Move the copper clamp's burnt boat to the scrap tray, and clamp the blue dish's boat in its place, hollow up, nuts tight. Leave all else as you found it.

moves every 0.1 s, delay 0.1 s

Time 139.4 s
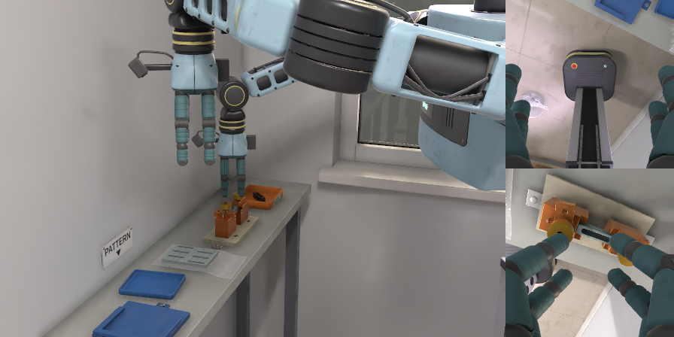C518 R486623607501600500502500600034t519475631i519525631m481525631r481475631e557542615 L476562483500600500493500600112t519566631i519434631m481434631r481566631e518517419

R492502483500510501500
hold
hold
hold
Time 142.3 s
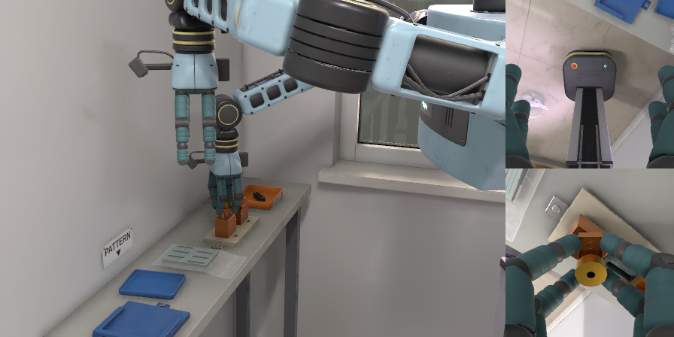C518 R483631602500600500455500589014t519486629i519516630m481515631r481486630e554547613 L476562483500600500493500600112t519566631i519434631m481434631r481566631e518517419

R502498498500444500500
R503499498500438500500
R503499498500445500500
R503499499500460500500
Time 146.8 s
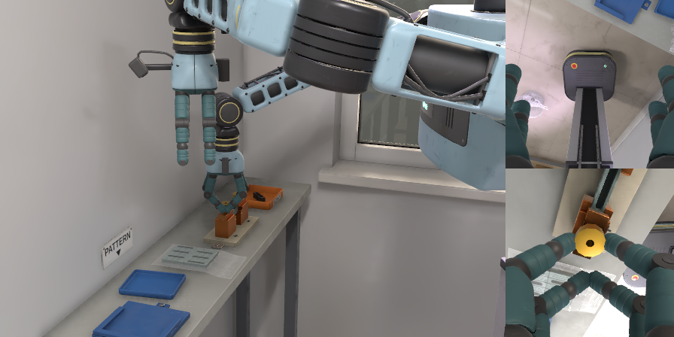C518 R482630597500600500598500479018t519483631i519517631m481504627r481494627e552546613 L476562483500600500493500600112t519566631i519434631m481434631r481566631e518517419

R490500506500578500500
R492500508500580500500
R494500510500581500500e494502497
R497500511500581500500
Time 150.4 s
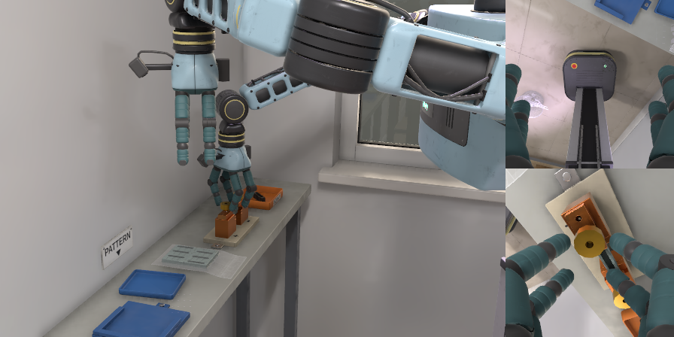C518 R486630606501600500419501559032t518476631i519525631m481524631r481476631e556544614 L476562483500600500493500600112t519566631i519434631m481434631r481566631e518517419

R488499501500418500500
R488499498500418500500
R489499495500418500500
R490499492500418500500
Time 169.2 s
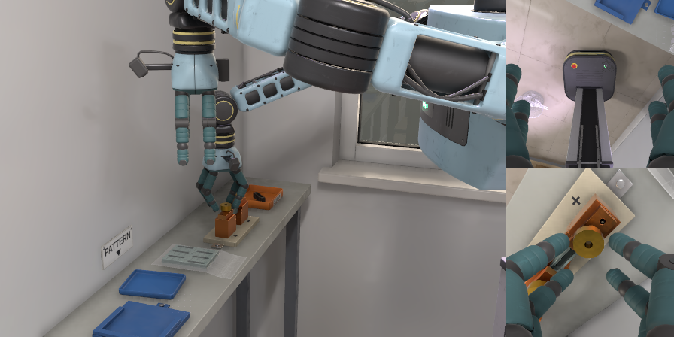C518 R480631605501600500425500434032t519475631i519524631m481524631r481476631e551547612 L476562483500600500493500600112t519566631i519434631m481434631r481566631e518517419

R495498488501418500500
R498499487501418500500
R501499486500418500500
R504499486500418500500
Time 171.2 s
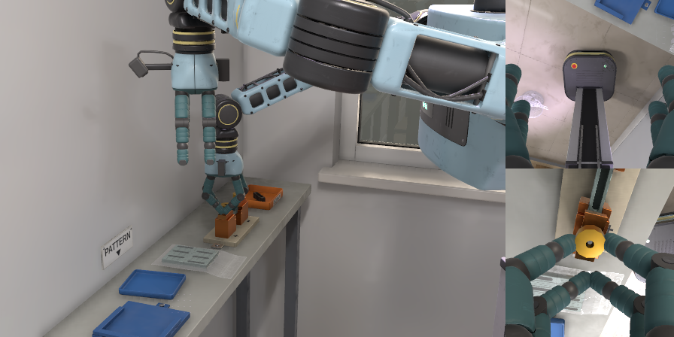C518 R481631598500600500592500462017t518484630i519517631m481505626r481495626e551547612 L476562483500600500493500600112t519566631i519434631m481434631r481566631e518517419

R492498507501579500500
R494499509500579500500
R496499510500579500500
R499498511500579500500
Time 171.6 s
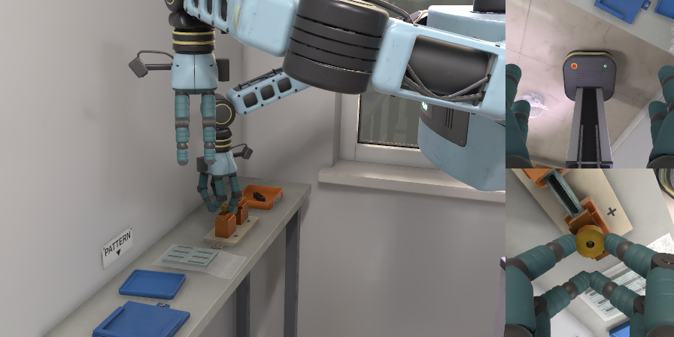C518 R479631600500600500542500409017t518484630i519517631m481505626r481495626e550548611 L476562483500600500493500600112t519566631i519434631m481434631r481566631e518517419

R502498511501579500500
R504498511501579500500
R507498510501579500500
R509498509500579500500e505494503
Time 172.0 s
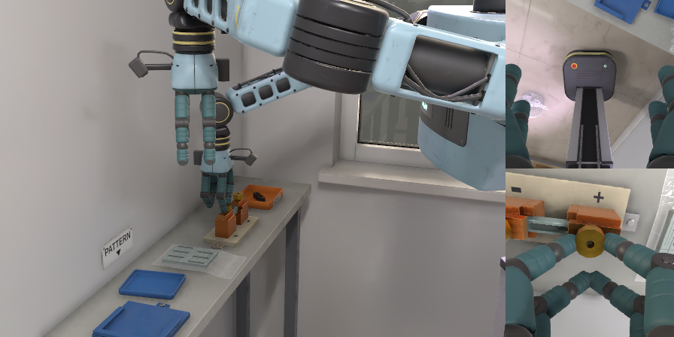C518 R479631604501600500458500409017t518484630i519517631m481505626r481495626e551548612 L476562483500600500493500600112t519566631i519434631m481434631r481566631e518517419

R511499507500579500500
R511498504500573500500
R510498502501560500500
R508498500500548500500
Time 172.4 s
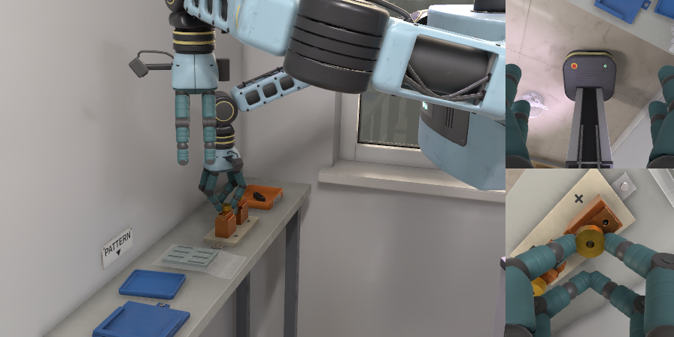C518 R482631607500600500403500478017t518484630i519517631m481505626r481495626e553546613 L476562483500600500493500600112t519566631i519434631m481434631r481566631e518517419

R507498499500541500500
R507498498500538500500
R507498498500537500500
R506498498500536500500
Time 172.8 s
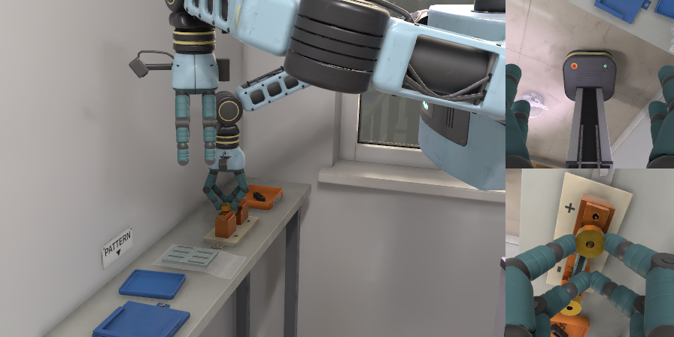C518 R484631607500600500401500516017t518484630i519517631m481505626r481495626e555545614 L476562483500600500493500600112t519566631i519434631m481434631r481566631e518517419

R506498497500536500500
R506498497500536500500
R506499496500537500500
R505499496500533500500
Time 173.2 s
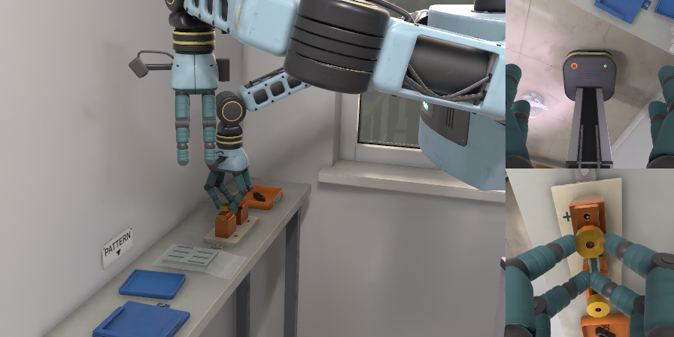C518 R486631606500600500418500557017t518484630i519517631m481505626r481495626e556545614 L476562483500600500493500600112t519566631i519434631m481434631r481566631e518517419

R504498496500526500500
R503498497500519500500t501528485i499457469
R500499500500493500500
hold
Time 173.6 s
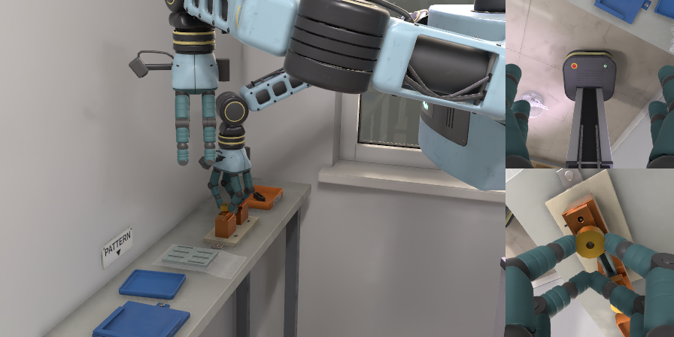C518 R487631605500600500432500574017t518484630i519517631m481505626r481495626e557544614 L476562483500600500493500600112t519566631i519434631m481434631r481566631e518517419

Ri499457469
Ri499457469
Ri499457469
R502499499500505500500i499457469
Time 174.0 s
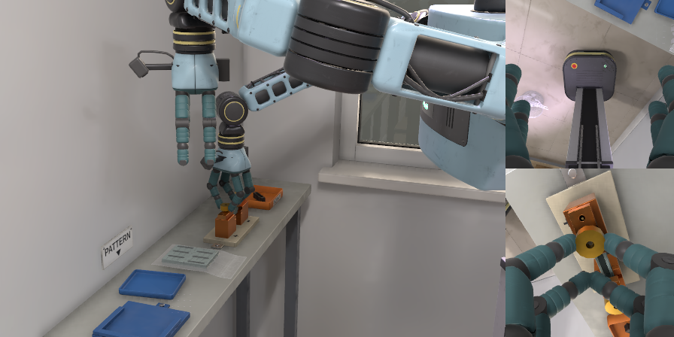C518 R486631606500600500424500565017t519484630i519517631m481505626r481495626e556545614 L476562483500600500493500600112t519566631i519434631m481434631r481566631e518517419

R503499498500514500500i499457469
R504499497500523500500i499457469
R504499496500529500500i499457469
R504498496500531500500i498457469
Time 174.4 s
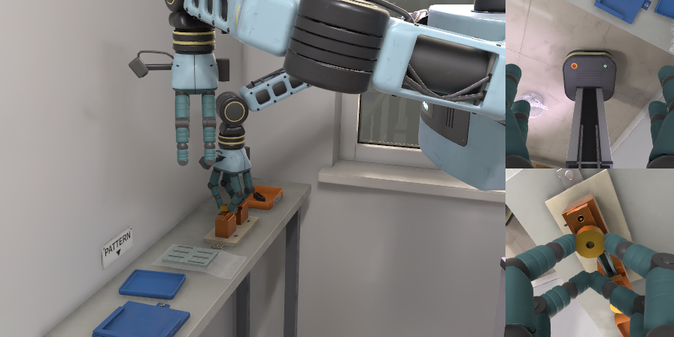C518 R487631605500600500438500578017t518484630i519517631m481505626r481495626e557544614 L476562483500600500493500600112t519566631i519434631m481434631r481566631e518517419

R504498495500532500500i498457469
R503498496500527500500i498457469
R502498497500518500500i498457469
Ri498457469
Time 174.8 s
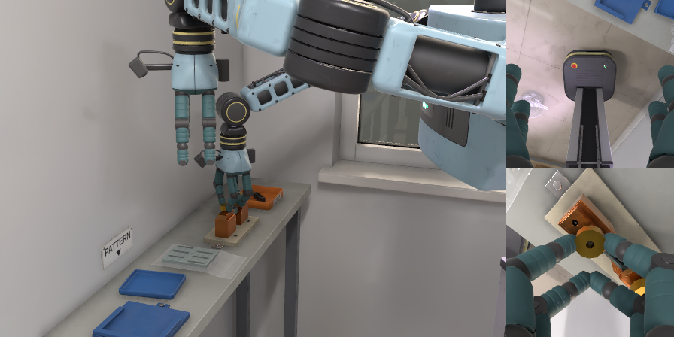C518 R488631604500600500464500593017t518484630i519517631m481505626r481495626e557544615 L476562483500600500493500600112t519566631i519434631m481434631r481566631e518517419

Ri498457469
Ri498457469
Ri498457469
R501498500500502500500i498457469
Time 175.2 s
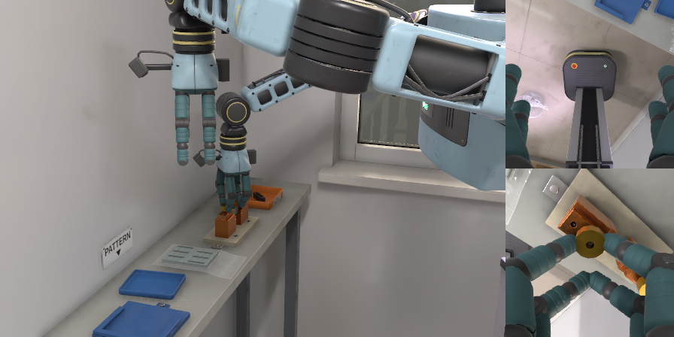C518 R488631604500600500466500594017t518484630i519517631m481505626r481495626e557544615 L476562483500600500493500600112t519566631i519434631m481434631r481566631e518517419

R502498499501508500500i498457469
R502498498501515501500i498457468
R502498497500521501500i498457469
R502498496500523501500i498457468
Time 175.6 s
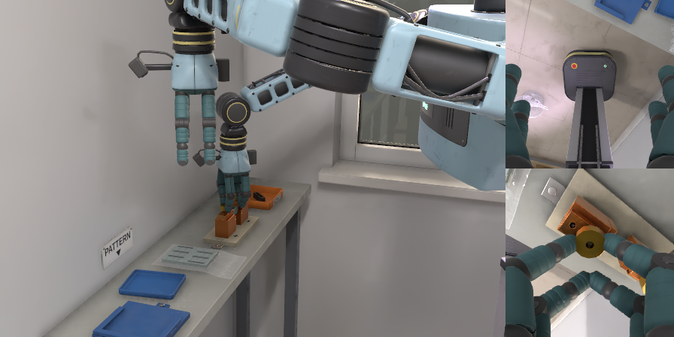C518 R488631603500600501477500597017t518484630i519517631m481505626r481495626e557544615 L476562483500600500493500600112t519566631i519434631m481434631r481566631e518517419

R502498497500518500500i498457468
Ri498457468
Ri498457468
Ri498457468
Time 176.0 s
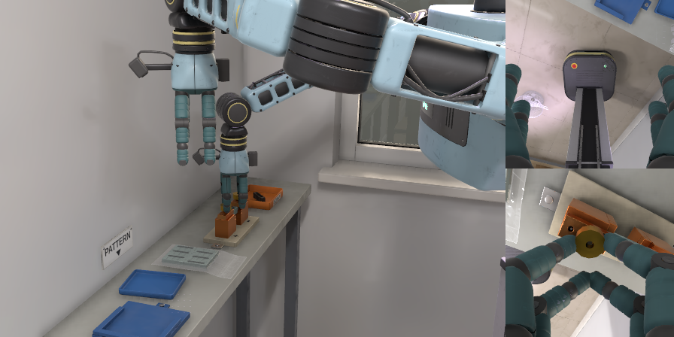C518 R488631602500600500492500600017t518484630i519517631m481505626r481495626e557544615 L476562483500600500493500600112t519566631i519434631m481434631r481566631e518517419

Ri498457468
Ri497457468
Rt501515494i498475488m500485491r500515491
Rt500501500i500501500m500499500r500499500
Rt500498500i500502500m500502500r500498500
Rt500496500i500504500m500504500r500497500
Rt500490500i500510500m500514502r500487502
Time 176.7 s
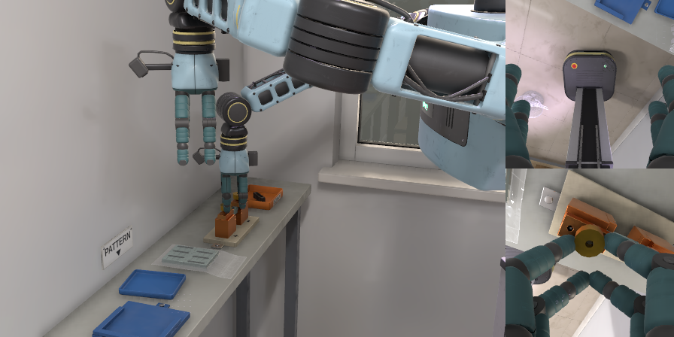C518 R488631603500600500492500600022t517481631i519519631m481507627r481492627e557544615 L476562483500600500493500600112t519566631i519434631m481434631r481566631e518517419

Rt501489500m500516503r500484503
Rt501494500i500506500m500515503r500485503
Rm500510502r500489502
Rm500507502
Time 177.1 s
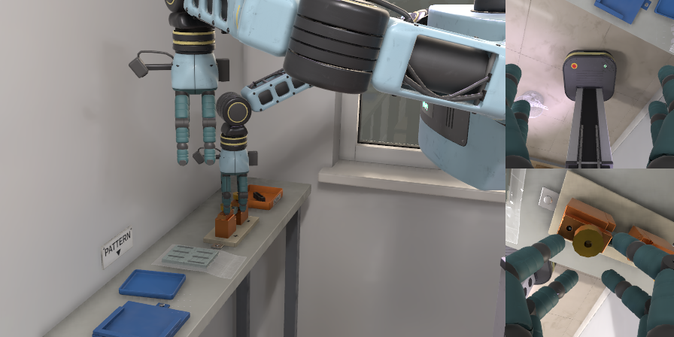C518 R488631603500600500493500600040t518471631i519528631m481522630r481478630e557544615 L476562483500600500493500600112t519566631i519434631m481434631r481566631e518517419

Rr500496501
R501496499t500489501i500512500m500514501r500486501
R501489499t500486500i500515500m500516500r500484500
R501479499t500488500r500486500
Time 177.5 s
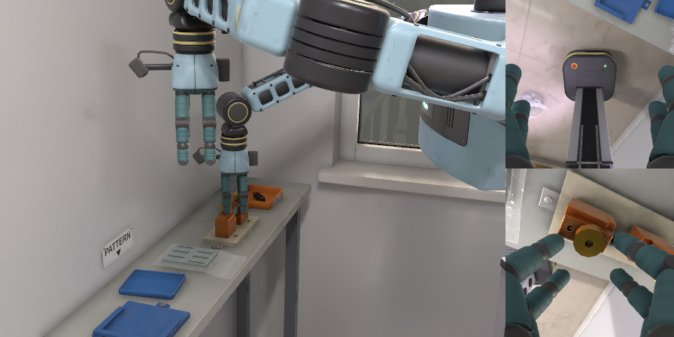C518 R488630603500600500493500600051t518466631i519533631m481532631r481467631e558544615 L476562483500600500493500600112t519566631i519434631m481434631r481566631e518517419

R501469499
R504460498
R508451497
R518451494m500501500
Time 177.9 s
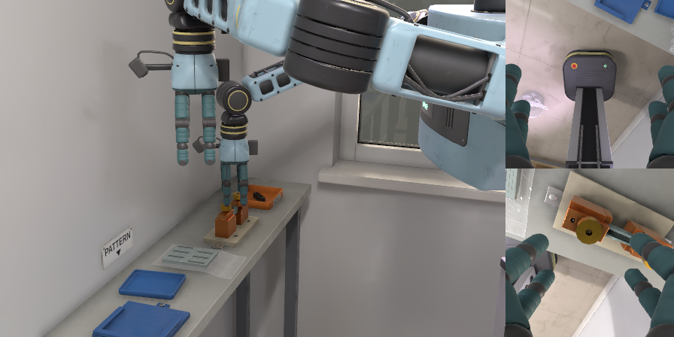C518 R488621602500600500493499600069t518457631i519542631m481542631r481457631e561539616 L476562483500600500493500600112t519566631i519434631m481434631r481566631e518517419

R530457489
R540467486
R545477484
R544484484
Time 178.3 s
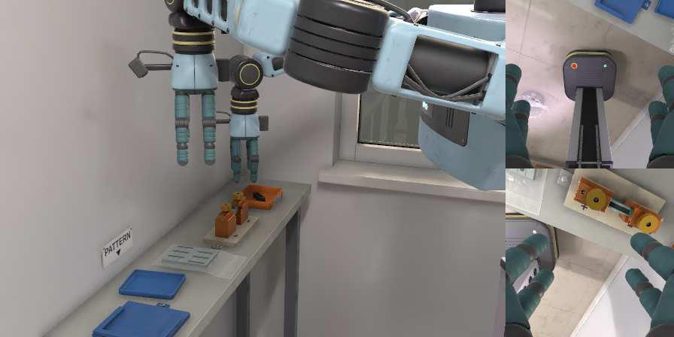C518 R497608599499600501493499600069t518457631i519542631m481543631r481457631e570529618 L476562483500600500493500600112t519566631i519434631m481434631r481566631e518517419

R541488485e530477500
R536491487
R532492489
R524494491
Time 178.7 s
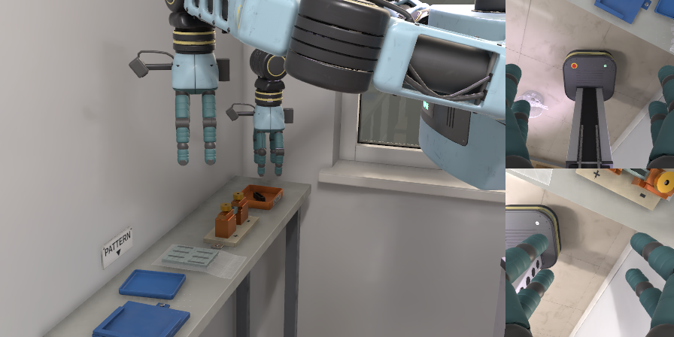C518 R509604595500600501492499600069t518457631i519542631m481543631r481457631e579522617 L476562483500600500493500600112t519566631i519434631m481434631r481566631e518517419

R515496494
hold
hold
hold
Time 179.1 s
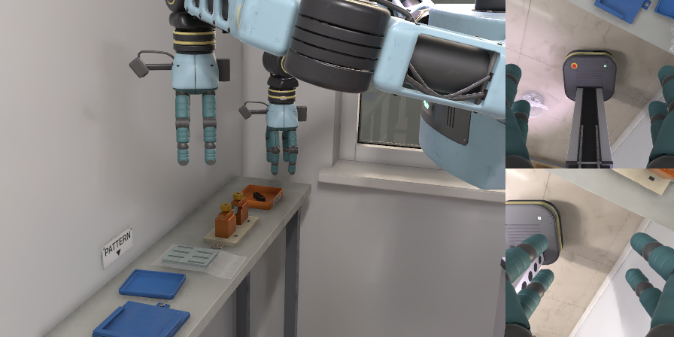C518 R514603593500600500493500600069t518457631i519542631m481543631r481457631e581520617 L476562483500600500493500600112t519566631i519434631m481434631r481566631e518517419

hold
R502499499
hold
hold
hold
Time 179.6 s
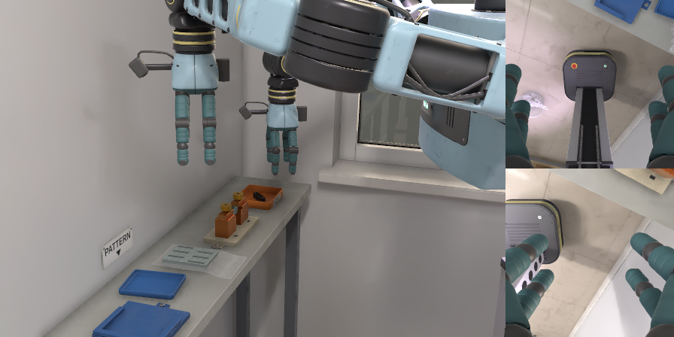C518 R514603593500600500493500600069t518457631i519542631m481543631r481457631e581520617 L476562483500600500493500600112t519566631i519434631m481434631r481566631e518517419

hold
hold
hold
hold
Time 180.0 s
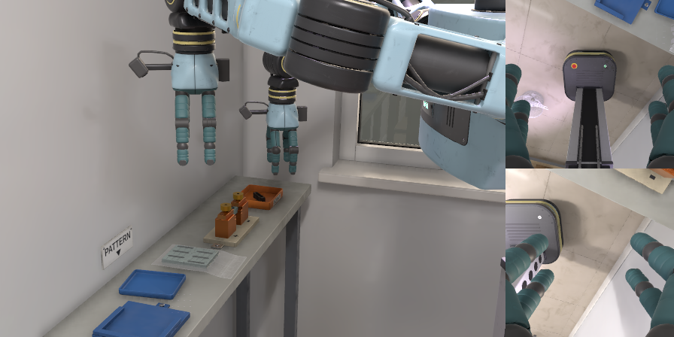C518 R514603593500600500493500600069t518457631i519542631m481543631r481457631e581520617 L476562483500600500493500600112t519566631i519434631m481434631r481566631e518517419

hold
hold
hold
hold
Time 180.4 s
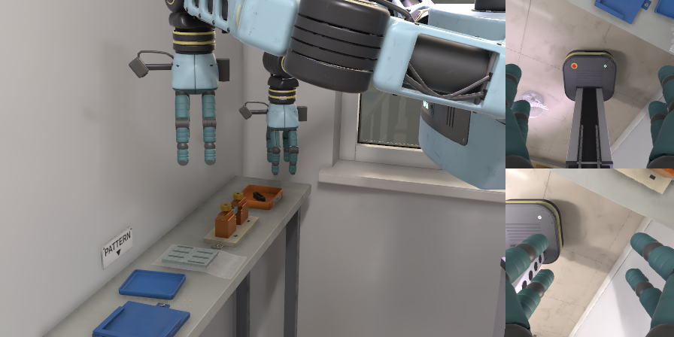C518 R514603593500600500493500600069t518457631i519542631m481543631r481457631e581520617 L476562483500600500493500600112t519566631i519434631m481434631r481566631e518517419

done
